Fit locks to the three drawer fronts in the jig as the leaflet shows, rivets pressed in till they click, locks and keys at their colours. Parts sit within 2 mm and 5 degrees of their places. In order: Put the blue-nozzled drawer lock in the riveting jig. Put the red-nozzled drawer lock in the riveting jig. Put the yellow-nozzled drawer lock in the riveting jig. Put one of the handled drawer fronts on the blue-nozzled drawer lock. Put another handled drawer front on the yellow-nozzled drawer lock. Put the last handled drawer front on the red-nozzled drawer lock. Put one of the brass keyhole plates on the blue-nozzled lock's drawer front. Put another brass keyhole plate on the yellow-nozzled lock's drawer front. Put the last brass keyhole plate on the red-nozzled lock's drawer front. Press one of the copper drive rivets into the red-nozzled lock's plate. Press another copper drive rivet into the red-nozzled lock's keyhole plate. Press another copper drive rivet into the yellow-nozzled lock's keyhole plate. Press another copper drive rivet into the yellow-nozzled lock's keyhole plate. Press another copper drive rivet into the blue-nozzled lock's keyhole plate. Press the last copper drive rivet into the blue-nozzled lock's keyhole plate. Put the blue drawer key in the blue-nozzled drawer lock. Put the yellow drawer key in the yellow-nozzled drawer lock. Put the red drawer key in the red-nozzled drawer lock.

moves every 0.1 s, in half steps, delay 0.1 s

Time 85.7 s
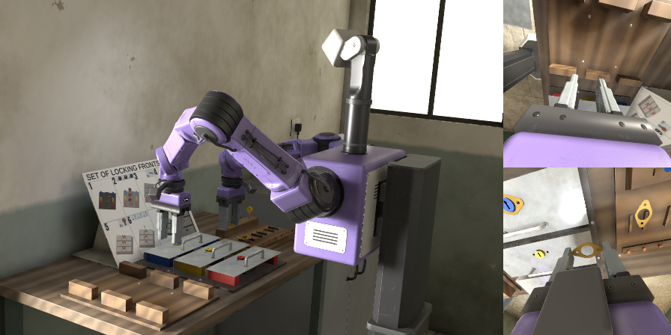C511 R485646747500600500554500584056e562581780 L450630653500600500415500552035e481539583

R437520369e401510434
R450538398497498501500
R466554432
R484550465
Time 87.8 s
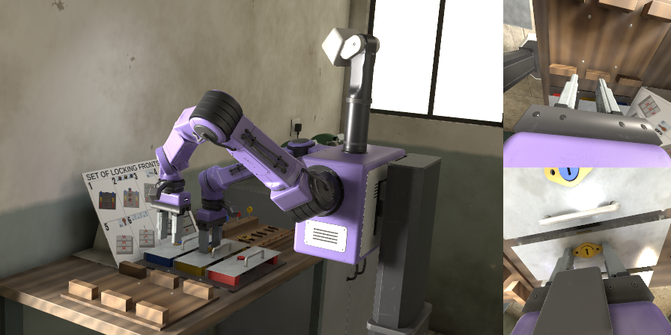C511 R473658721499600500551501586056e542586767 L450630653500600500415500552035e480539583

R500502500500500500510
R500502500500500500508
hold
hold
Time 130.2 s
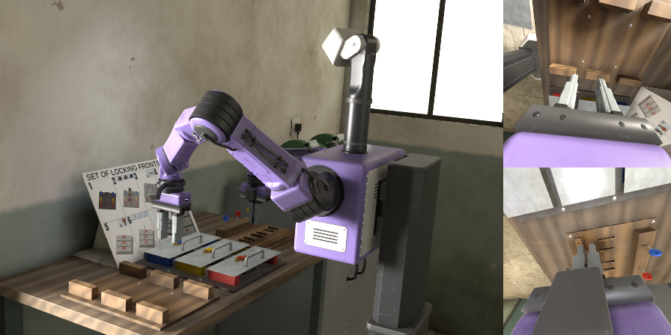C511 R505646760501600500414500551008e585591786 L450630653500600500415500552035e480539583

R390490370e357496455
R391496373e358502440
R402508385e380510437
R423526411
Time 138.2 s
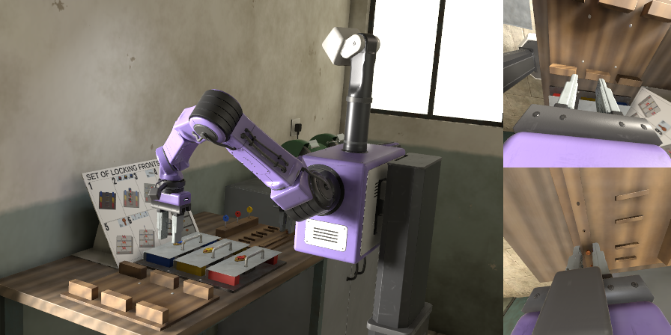C511 R537662798500600500414500551022e616587782 L450630653500600500415500552035e480538583

R501502498
hold
hold
R500500500
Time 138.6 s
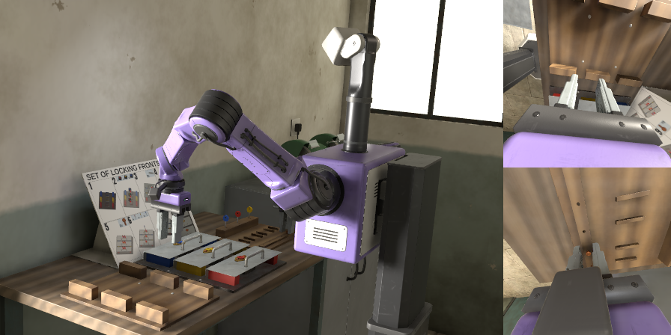C511 R537663798500600500414500551022e616587782 L450630653500600500415500552035e480538583

hold
hold
R500498500499500502478
hold
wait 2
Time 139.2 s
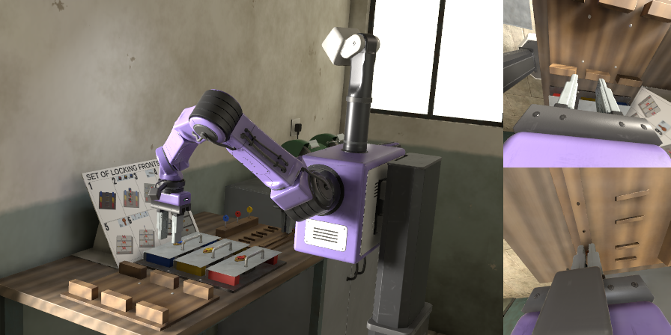C511 R537663798500600500414500551008e617587782 L450630653500600500415500552035e480538583

R498486499
R496460498
R477436482
R444422459e466506510
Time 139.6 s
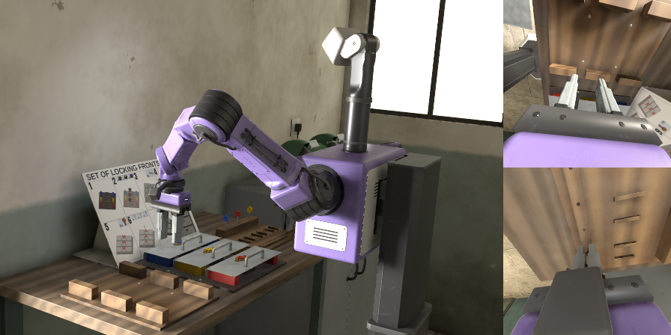C511 R536659798499600500414500551008e617586782 L450630653500600500415500552035e480538583

R411430432e430514519
R384450414e399520524
R371470404e379522521
R366484401
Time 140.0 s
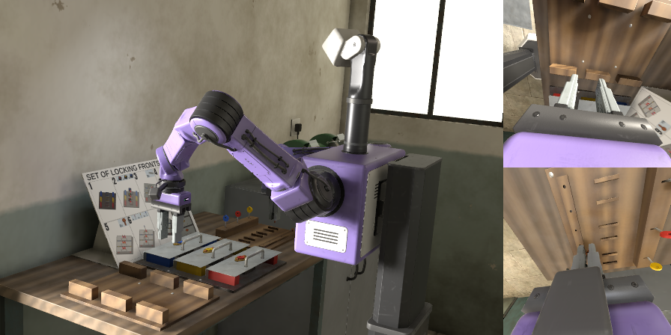C511 R522648787500600500414500551008e609588784 L450630653500600500415500552035e480539583

R367488399
R367488399
R367488399e352510479
R365488398e356506467
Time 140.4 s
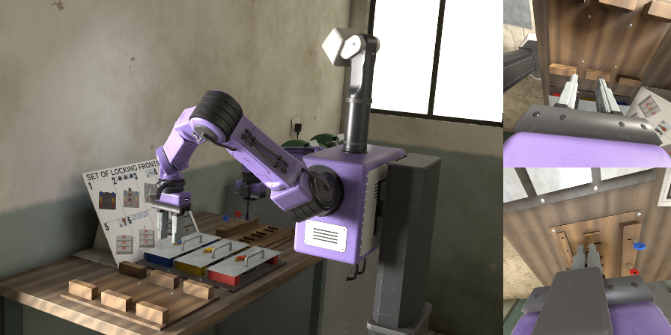C511 R500646771500600500414500551008e586590786 L450630653500600500415500552035e480539583

R365488398e354506453
R365488398e354496440
R367488399e360494427
R365488398e365494412
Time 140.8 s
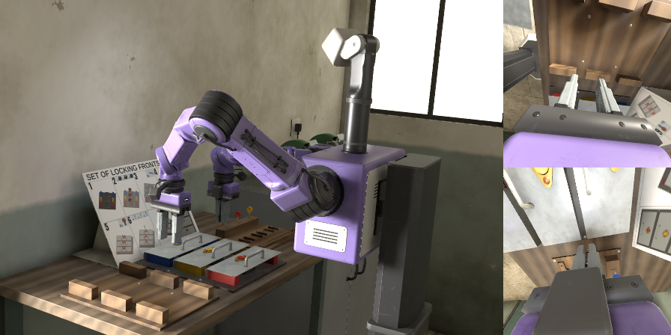C511 R478645754501600500414501551008e561591779 L450630653500600500415500552035e480539583

R365492398e368494396
R364500400e377500378
R380514413
R409530431
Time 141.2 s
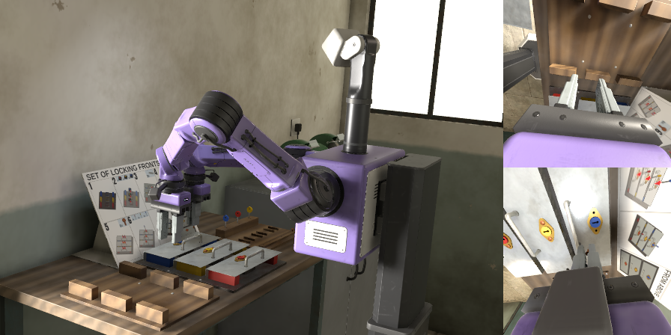C511 R456643738501600499414501551008e539590763 L450630653500600500415500552035e480539583

R441538456
R468538480
R485530495
R495520502
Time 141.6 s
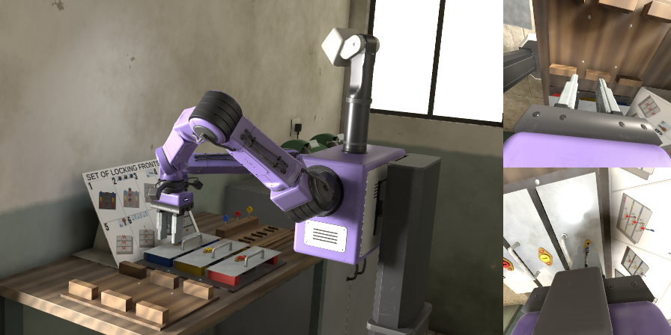C511 R446649730500600500414500551008e528591747 L450630653500600500415500552035e480539583

R499512502
R500508500
hold
hold
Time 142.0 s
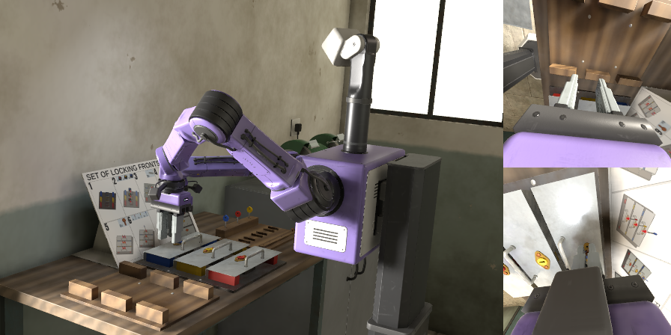C511 R445651730500600500414500551008e528592746 L450630653500600500415500552035e480539583

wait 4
R502502501
R503506499
R503512499
R500514500
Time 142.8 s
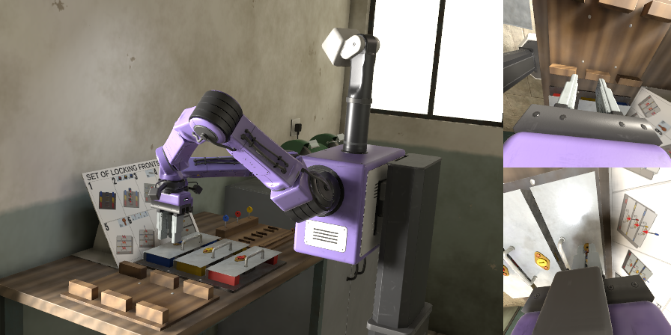C511 R445652730499600500414500551008e528593747 L450630653500600500415500552035e480539583

R500514500
R500514500
R500514500
R500516500
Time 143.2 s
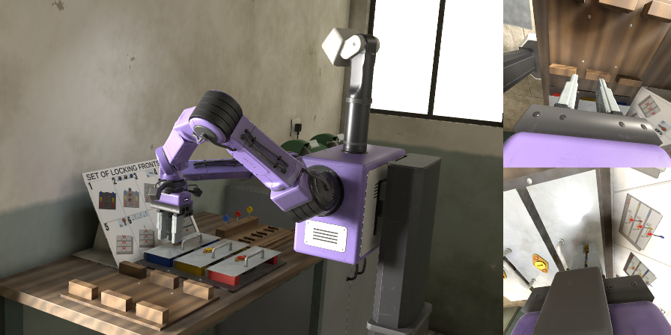C511 R445654730500600500414500551008e528594746 L450630653500600500415500552035e480539583

R500516500
hold
hold
hold
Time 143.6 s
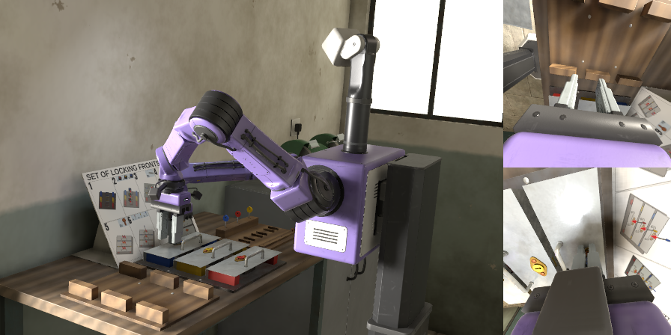C511 R445657730500600500414500551008e528595746 L450630653500600500415500552035e480539583

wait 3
R502502501
hold
R500504500
R500502500
hold
hold
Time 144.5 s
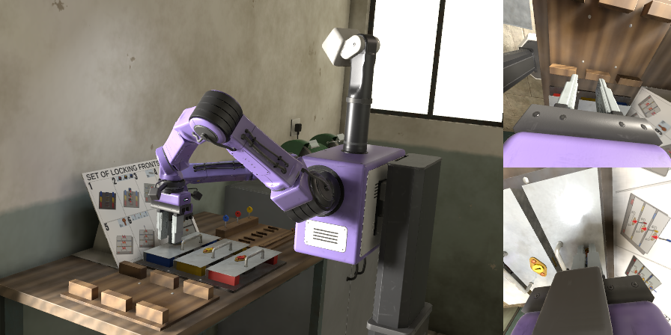C511 R446657730500600500414500551008e528595746 L450630653500600500415500552035e480539583

R500508500e499512497
R498516499
R498524499
R500528500
R500528500
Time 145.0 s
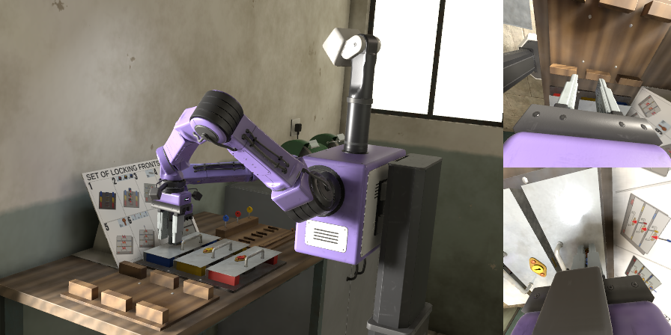C511 R445657730499600500414499551008e528596745 L451629653500600500415500552035e480539583

R500526500
R500516500
R500506500
R500502500
